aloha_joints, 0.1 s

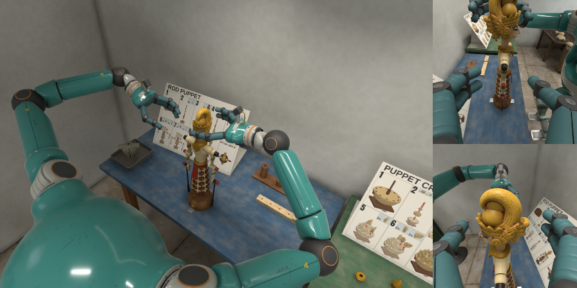R joints 88 55 -33 105 122 -49 59, 486 44 411, -2 98 -21, 100 2 0, 114, tips 0 -66 146, 12 65 147, -12 65 147. L joints 83 98 -51 101 -12 65 -167, 470 207 355, 1 -94 -35, -100 -1 0, 71, tips 0 44 146, 12 -43 147, -12 -43 147. Torso joints 402. Base. Camera -80 -380 991, 60 41 -69, 60 -80 4
[1.448, 1.714, -0.898, 1.771, -0.215, 1.132, -2.918, 0.56, 0.000, 0.044, 0.146, 0.012, -0.043, 0.147, -0.012, -0.043, 0.147, 1.544, 0.953, -0.571, 1.827, 2.125, -0.853, 1.025, 0.90, 0.000, -0.066, 0.146, 0.012, 0.065, 0.147, -0.012, 0.065, 0.147, 0.402, 0.000, 0.000, 0.000]

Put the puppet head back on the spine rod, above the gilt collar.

[1.408, 1.784, -0.884, 1.765, -0.161, 1.190, -2.966, 0.92, 0.000, 0.071, 0.146, 0.012, -0.065, 0.147, -0.012, -0.068, 0.147, 1.498, 1.008, -0.498, 1.829, 2.188, -0.914, 0.989, 1.00, 0.000, -0.072, 0.147, 0.012, 0.074, 0.146, -0.012, 0.074, 0.146, 0.402, 0.000, 0.000, 0.000]
